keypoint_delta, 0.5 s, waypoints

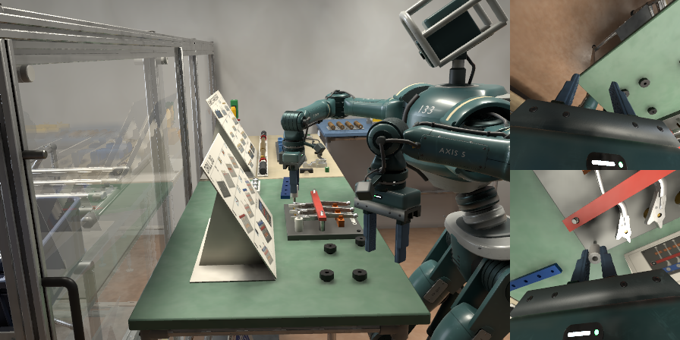R 108 415 1437, 0 100 1, -28 1 -96, 19. L 225 359 818, 0 100 0, -60 0 80, 56. Base. Camera 493, -1 24 97, 100 4 0

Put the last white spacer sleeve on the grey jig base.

R500513500495499481506499519 L500500500 B500500500
